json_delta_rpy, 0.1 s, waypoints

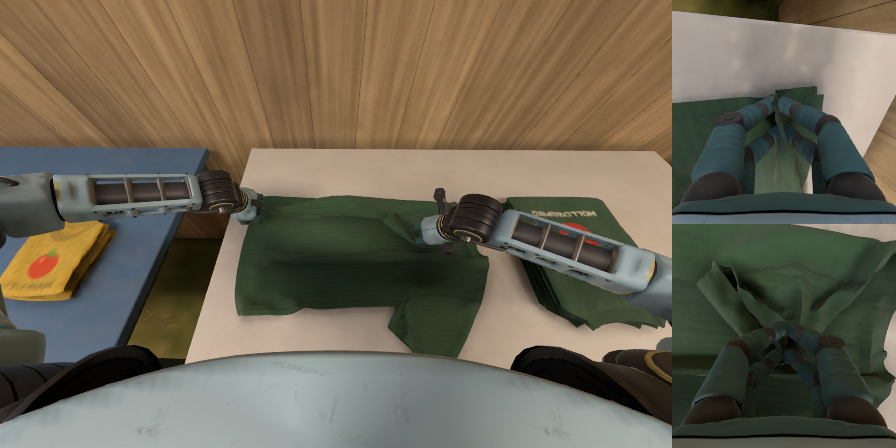R 416 -240 49, 37 0 -93, 7 -100 3, 0, tips 19 -3 130, 19 5 133, -19 7 133, -19 -8 133. L 509 239 28, 42 0 -91, 91 -1 42, 0, tips 19 0 129, 19 -12 133, -19 -7 132, -19 4 131. Base. Head 0 58. Camera 122 0 577, 53 0 -85, 0 -100 0

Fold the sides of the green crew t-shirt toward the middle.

{"right": {"position": {"x": -0.2, "y": 0.3, "z": 0.1}, "rotation": {"roll": 0.0, "pitch": 0.3, "yaw": 0.2}, "thumb": {"thumb_x": 0.0, "thumb_y": 27.7, "thumb_z": -20.0}, "index": {"index_x": 0.0, "index_y": -43.7, "index_z": -39.8}, "middle": {"middle_x": 0.0, "middle_y": -45.7, "middle_z": -40.1}, "ring": {"ring_x": 0.0, "ring_y": 45.5, "ring_z": -39.0}}, "left": {"position": {"x": 1.0, "y": -1.1, "z": 0.4}, "rotation": {"roll": -0.3, "pitch": 0.7, "yaw": -0.4}, "thumb": {"thumb_x": -0.6, "thumb_y": -26.5, "thumb_z": -19.3}, "index": {"index_x": 0.0, "index_y": 47.4, "index_z": -38.2}, "middle": {"middle_x": 0.0, "middle_y": 42.1, "middle_z": -37.3}, "ring": {"ring_x": 0.0, "ring_y": -39.6, "ring_z": -34.9}}, "base": {"forward": -0.5, "left": 0.0, "turn_left": 0.0}, "head": {"pan": -0.5, "tilt": -0.9}}
